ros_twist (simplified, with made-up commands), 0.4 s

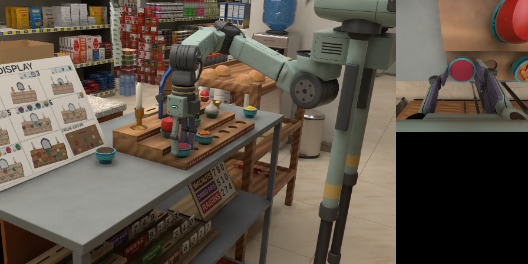R 501 303 56, 0 0 -100, 0 -100 0, 53. Base. Camera -90 1286 475, 46 -83 -31, -87 -50 5

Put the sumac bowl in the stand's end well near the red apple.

twist: {linear: {x: 0.000, y: 0.000, z: -0.001}, angular: {x: 0.00, y: 0.00, z: 0.00}}
gripper: {position: 0.070}
cmd_vel: {linear: {x: 0.000, y: 0.000}, angular: {z: 0.000}}
